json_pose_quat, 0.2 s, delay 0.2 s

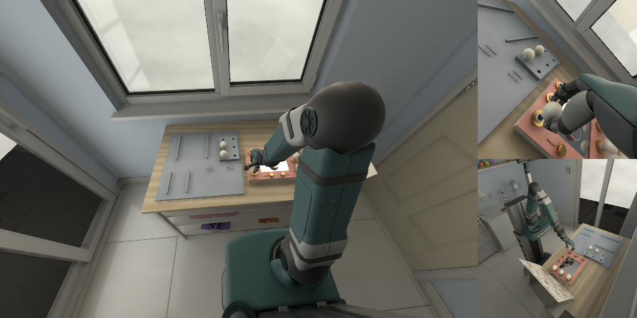R 481 43 868, 0 1 -100, 100 6 0, 33, tips 15 21 124, 24 69 125, 6 69 125. Base. Head -5 52. Camera 15 166 1528, 61 -6 -79, -9 -100 0
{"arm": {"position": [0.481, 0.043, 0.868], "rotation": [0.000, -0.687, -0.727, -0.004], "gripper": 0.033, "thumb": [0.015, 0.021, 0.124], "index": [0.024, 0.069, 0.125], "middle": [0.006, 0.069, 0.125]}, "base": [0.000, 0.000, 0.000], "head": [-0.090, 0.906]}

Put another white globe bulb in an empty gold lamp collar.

{"arm": {"position": [0.481, 0.043, 0.864], "rotation": [0.002, -0.686, -0.728, -0.003], "gripper": 0.018, "thumb": [0.016, 0.036, 0.121], "index": [0.023, 0.061, 0.124], "middle": [0.006, 0.063, 0.123]}}
